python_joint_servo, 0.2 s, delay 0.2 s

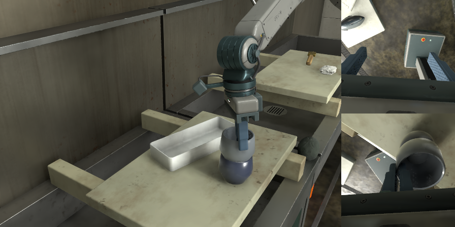R joints -15 119 115 -60 63 -140, 442 -451 1082, -4 15 -99, -34 -93 -12, 5. L joints -10 147 119 140 -57 18, 449 379 1194, 0 0 -100, 0 -100 0, 110. Torso joints 754. Camera 853 76 1478, -36 -82 -44, -91 41 -2
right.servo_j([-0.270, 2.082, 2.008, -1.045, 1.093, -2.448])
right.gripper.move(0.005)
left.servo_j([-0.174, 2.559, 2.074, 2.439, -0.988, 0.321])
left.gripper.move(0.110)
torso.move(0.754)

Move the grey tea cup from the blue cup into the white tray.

right.servo_j([-0.207, 2.084, 1.957, -0.999, 1.171, -2.455])
right.gripper.move(0.000)
left.servo_j([-0.174, 2.558, 2.075, 2.439, -0.988, 0.322])
